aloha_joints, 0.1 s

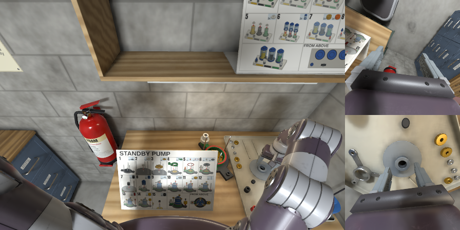R joints 39 42 28 72 1 37 -10, 425 -479 69, 2 0 -100, 50 87 1, 58. L joints 69 -10 22 136 0 32 -52, 136 386 216, 0 -1 -100, -30 95 -1, 94. Torso joints 804. Base. Camera 24 0 805, 72 1 -69, 1 -100 0
[1.209, -0.171, 0.392, 2.367, 0.004, 0.559, -0.910, 1.00, 0.678, 0.740, 0.487, 1.254, 0.019, 0.644, -0.173, 0.62, 0.804, 0.000, 0.000, 0.000]

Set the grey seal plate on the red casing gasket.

[1.209, -0.171, 0.392, 2.367, 0.004, 0.560, -0.910, 1.00, 0.678, 0.773, 0.496, 1.239, 0.019, 0.620, -0.173, 0.62, 0.804, 0.000, 0.000, 0.000]
